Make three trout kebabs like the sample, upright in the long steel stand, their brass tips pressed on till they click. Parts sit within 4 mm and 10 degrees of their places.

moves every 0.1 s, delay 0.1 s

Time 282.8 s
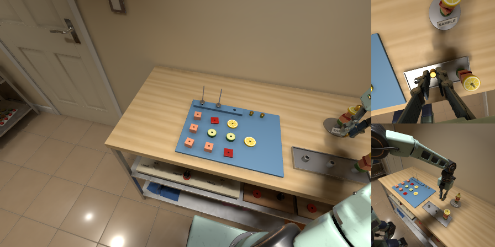C551 R647626339500600501596501473017e593523278

R536484463
R532487468
R524492476
R514496486
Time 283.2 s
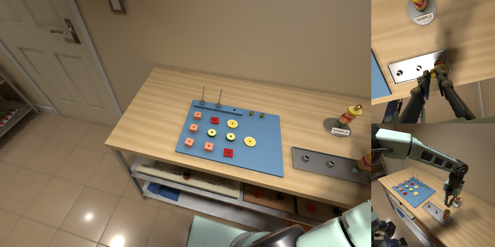C551 R661620325499600501596501473017e596524272

R506499495
hold
hold
hold
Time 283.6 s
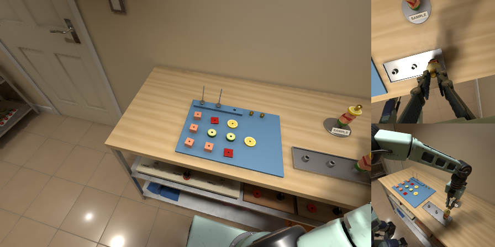C551 R662620324500600500596500473017e596524271

R499503497
R498506494
R498507494
R498507496
R499508499
